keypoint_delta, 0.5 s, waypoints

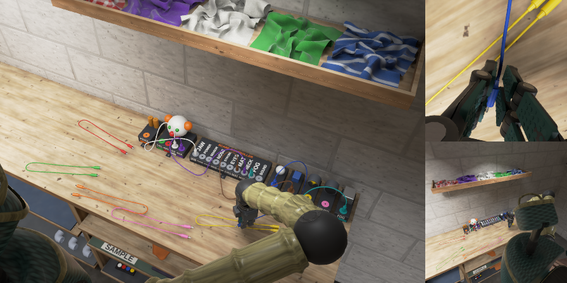R 122 1331 775, 3 100 9, 35 7 -94, 12. Camera 2249, 0 75 66, 100 0 0

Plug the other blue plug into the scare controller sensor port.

R435414539530466577536471608
